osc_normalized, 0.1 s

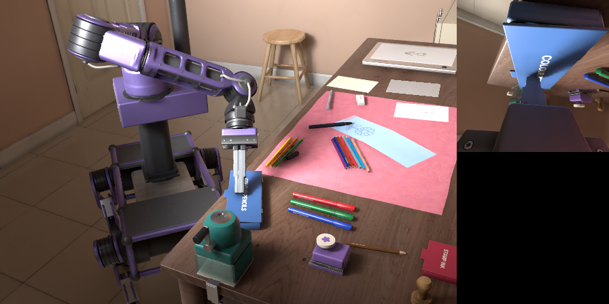R 573 122 41, 69 -25 -68, 35 94 0, 0. Camera 1414 -106 634, -84 21 -50, 28 96 -7

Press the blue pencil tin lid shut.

[-0.001, -0.002, -0.023, 0.000, 0.000, 0.000, 1.00]
